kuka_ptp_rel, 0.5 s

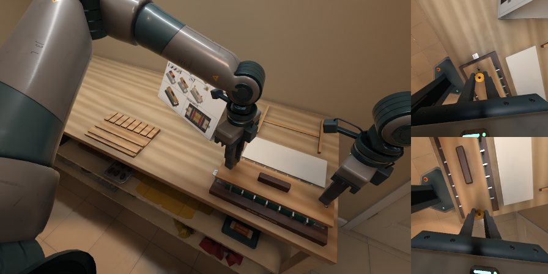R joints 90 50 -87 133 -88 92 -154, 447 -217 108, 0 0 -100, 84 -55 0, 25. L joints 112 20 -114 119 -78 67 156, 483 43 109, 0 0 -100, 90 -43 0, 25. Torso joints 696. Base. Camera 133 22 563, 67 20 -72, 29 -96 0

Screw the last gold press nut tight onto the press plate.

R: PTP_REL {A1 -0.58, A2 1.80, A3 0.28, A4 1.52, A5 -0.62, A6 -0.21, A7 -8.83}
R: GRIP(15.0)
L: PTP_REL {A1 0.09, A2 1.56, A3 -1.10, A4 -0.28, A5 -0.09, A6 -0.24, A7 4.64}
L: GRIP(15.1)
